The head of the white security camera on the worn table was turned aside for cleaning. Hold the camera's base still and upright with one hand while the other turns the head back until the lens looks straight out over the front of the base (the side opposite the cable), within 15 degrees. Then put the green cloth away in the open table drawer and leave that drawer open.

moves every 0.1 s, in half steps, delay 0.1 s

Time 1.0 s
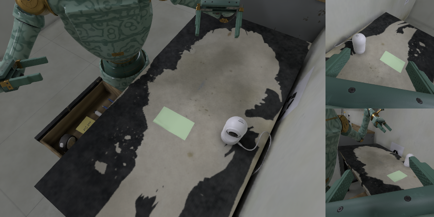C560 R409610351594506532532465412110e339655383 L538608379490550414401501512110e565643460

hold
R511502497 L501500498501498504500
R529506492501502502500 L504502495504496509500
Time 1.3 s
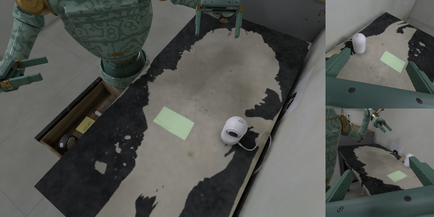C560 R409610351594506532532465412110e339655383 L538608379490550414401501512110e565643460

R554512484505504504500 L510506488506492516500
R576518480505506505500 L513510483508488525500
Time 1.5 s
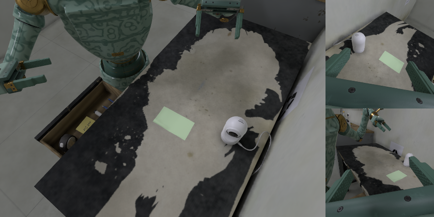C560 R413611350595507532532466412110e340655383 L539609378489551414401497510110e565642460

R591524474507506506500 L514510479508484531500
R600526470506508508500 L515510477510484532500
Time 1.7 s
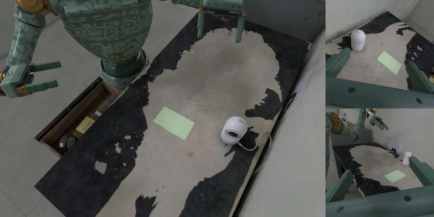C560 R425614347595509530531469410110e347656379 L541610375488552416401483503110e565641460

R602526470506508508500e565506475 L513510477510484532500
R604526471506508508500e571504476 L513510477509484534500
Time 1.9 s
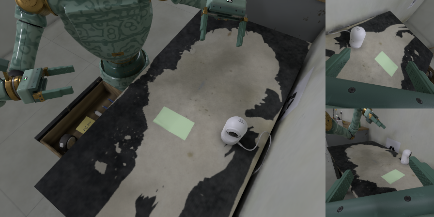C560 R435617343595511528530472409110e354657376 L542611373487554417404472497110e566639460

R602528470509508507500 L515512477510484532500
R602530470508510508500 L513512477512482532500
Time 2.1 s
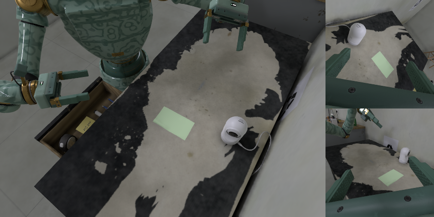C560 R444620341596512527529475408110e357657375 L543612371485555418408463492110e567639460

R600534476508510508500 L511512476512482532500
R600538478508510508500 L511512476512484532500
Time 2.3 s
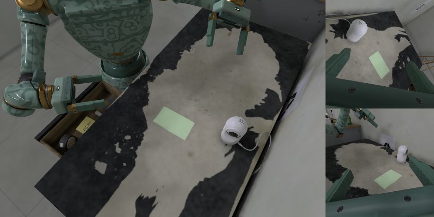C560 R457624338596515524526480406110e368656372 L545614367484557420415451482110e568636460

R601544481508510508500e569502497 L511514474514484531500
R598548484508510508500e570504501 L510514474514484531500
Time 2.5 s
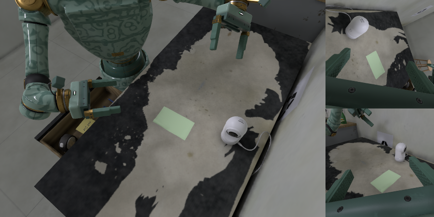C560 R468629336596517521524483404110e375656371 L546616364482559422423442474110e569633460

R594554489508510508500e567504506 L507514475515482529500
R591560493509510511500e562502509 L505516474515482529500
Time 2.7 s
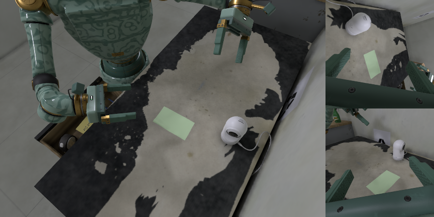C560 R475633335596519520523486404110e379656371 L547617362480561423429437468110e569631460

R590564496509512511500e563502514 L504516472517484530500
R585568499509512511500e560504517 L502516471517484530500
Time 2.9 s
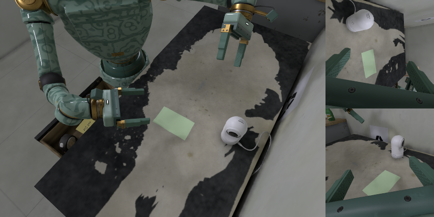C560 R487641334596523517519491402110e388656373 L548620358478564426441431458110e571625459

R581568500510510509500 L502516471519484528500e509456484
R579566501510510509500 L500516471520484526500e504482470
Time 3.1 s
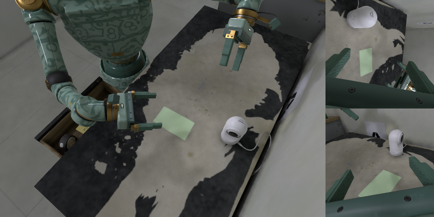C560 R494646334596525515517494402110e392656374 L548621356476565428449429452110e572622458

R564554501506508508500 L500516469520482526500
R545540502504506507500 L499516468520482524500
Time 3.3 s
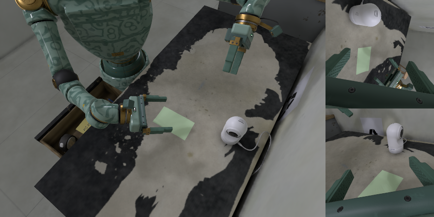C560 R502653334595527513514498401110e398656376 L549623353474568432460428444110e572619455

R525522501 L499516468523480523500
R510508501 L498518470523480521500
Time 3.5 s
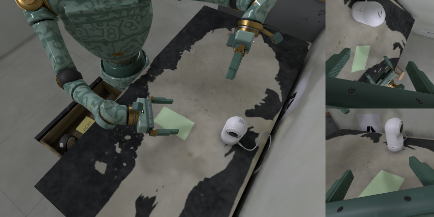C560 R506656335595529512513500401110e402655377 L549625350472571435471429435110e572621450

R500502500500502500500 L497518472523480521500
L497518472524480519500
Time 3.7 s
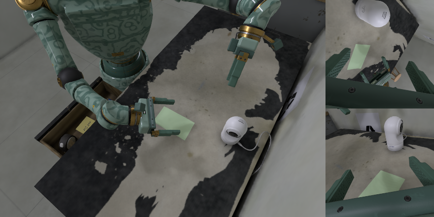C560 R507657334595529512512500401110e403655377 L549627347471574439482433428110e571623444

L497516472524478517500
L497516472527478516500
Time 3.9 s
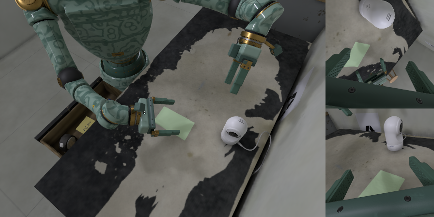C560 R507657334595529511512500401110e403655377 L549629344470577444492439421110e569623438

L497516472527478514500
L497516472526476511500
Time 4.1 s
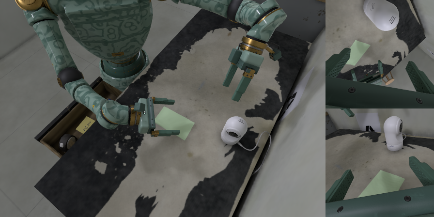C560 R507657334595529511512500401110e403655377 L549632340469581451505450414110e567623430

L499516475526474511500
L499514475524474509500
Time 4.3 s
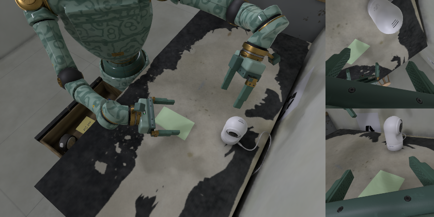C560 R507657334595529511512500401110e403655377 L549633338470584454513456411110e566622427

L501512475526474505500
L500512477526472503500
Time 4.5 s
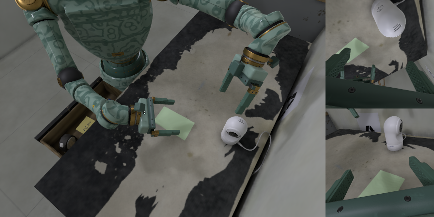C560 R507657334595529511512500401110e403655377 L549635335470586459523465409110e564621422

L502510480526470503500
L503510482525472501500
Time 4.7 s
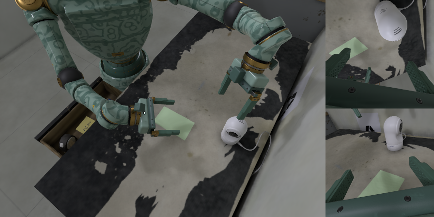C560 R507657334595529511512500401110e403655377 L550637333473590465533475409110e562619417

L505508483523472498500
L505506483522470496497
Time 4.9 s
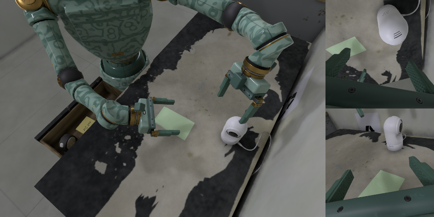C560 R507657334595529511512500401110e403655377 L550638331475593471542484411110e560616413

L507504483521468493500
L508504486521468493496
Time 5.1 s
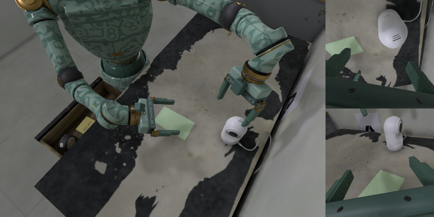C560 R507657334595529511512500401110e403655377 L551638329479595476552490415107e557614409

L508502488519468493500
L510500488517468490500
